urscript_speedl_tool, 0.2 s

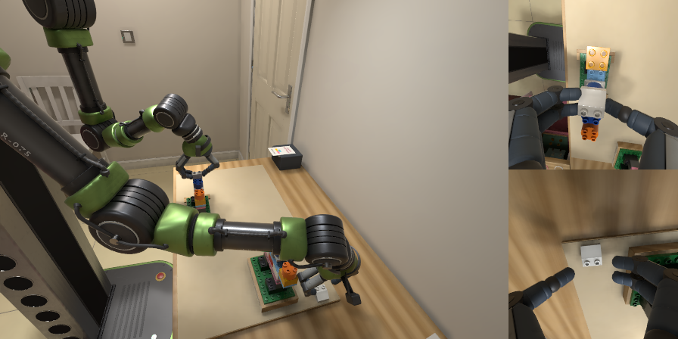R 194 551 325, -6 99 13, -96 -3 -27, 48, tips 0 -33 130, 12 32 131, -12 32 131. L -170 456 637, -8 100 -3, 96 8 26, 25, tips 0 20 126, 12 -22 129, -12 -22 129. Base. Camera 601, 3 55 84, 100 -5 0

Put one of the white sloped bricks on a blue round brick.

speedl(in_tool([0.000, 0.000, 0.000, 0.00, 0.00, 0.00]), a=5) # right
rq_move(158) # right
set_thumb([0.000, 0.000, 0.000]) # right
set_index([0.000, 0.000, 0.000]) # right
set_middle([0.000, 0.000, 0.000]) # right
speedl(in_tool([0.004, -0.002, -0.031, -0.02, 0.01, 0.00]), a=5) # left
rq_move(236) # left
set_thumb([0.000, -0.005, -0.006]) # left
set_index([0.000, 0.000, 0.000]) # left
set_middle([0.000, 0.000, 0.000]) # left
set_base([0.000, 0.000, 0.00])
